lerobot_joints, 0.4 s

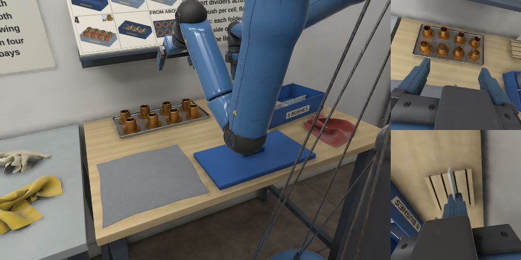R joints 8 55 34 0 -88 -84, 707 -303 115, 0 0 -100, 97 -24 0, 2. L joints -4 5 141 8 -98 -6, 515 155 300, 72 -19 -67, -25 -97 0, 94. Torso joints 751. Base. Camera -217 606 500, 72 -51 -47, -60 -80 -5
{"right_j1.pos": 8.0, "right_j2.pos": 54.6, "right_j3.pos": 33.6, "right_j4.pos": 0.0, "right_j5.pos": -88.2, "right_j6.pos": -84.2, "right_grip.pos": 2, "left_j1.pos": -3.9, "left_j2.pos": 4.7, "left_j3.pos": 141.4, "left_j4.pos": 7.9, "left_j5.pos": -98.4, "left_j6.pos": -5.8, "left_grip.pos": 100, "t1.pos": 751.2, "forward.pos": 0.0, "left.pos": 0.0, "turn_left.pos": 0.0}

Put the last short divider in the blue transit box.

{"right_j1.pos": 8.0, "right_j2.pos": 55.3, "right_j3.pos": 31.1, "right_j4.pos": 0.0, "right_j5.pos": -86.5, "right_j6.pos": -84.3, "right_grip.pos": 0, "left_j1.pos": -3.9, "left_j2.pos": 3.7, "left_j3.pos": 140.8, "left_j4.pos": 7.9, "left_j5.pos": -96.8, "left_j6.pos": -6.0, "left_grip.pos": 100, "t1.pos": 790.8, "forward.pos": 0.2, "left.pos": 0.1, "turn_left.pos": 0.0}
